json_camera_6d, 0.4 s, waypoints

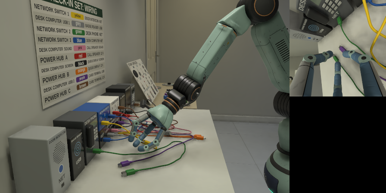R -25 149 752, -68 71 -19, 61 69 39, 30, tips 0 -23 146, 20 12 147, -20 11 147. Base. Camera 381, -1 -98 -22
{"arm": {"position": [-0.025, 0.149, 0.752], "rotation": [-0.406, -0.153, 0.901, 0.609, 0.689, 0.392], "gripper": 0.030, "thumb": [0.000, -0.023, 0.146], "index": [0.020, 0.012, 0.147], "middle": [-0.020, 0.011, 0.147]}, "base": [0.000, 0.000, 0.000]}

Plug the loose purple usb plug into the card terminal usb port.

{"arm": {"position": [-0.027, 0.163, 0.757], "rotation": [-0.446, -0.185, 0.876, 0.545, 0.720, 0.430], "gripper": 0.030, "thumb": [0.000, -0.023, 0.147], "index": [0.020, 0.012, 0.147], "middle": [-0.020, 0.011, 0.147]}, "base": [0.000, 0.000, 0.000]}
